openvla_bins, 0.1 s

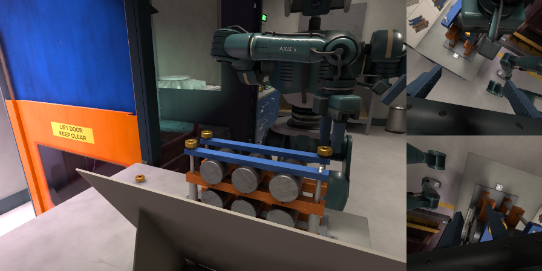R 302 20 590, 3 95 32, 3 31 -95, 40. L 424 -67 528, -52 77 36, 18 -31 93, 110. Base. Camera 417, -2 -95 -31

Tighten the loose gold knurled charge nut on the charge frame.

124 131 121 128 128 128 94 128 128 128 128 128 128 255 128 128 128
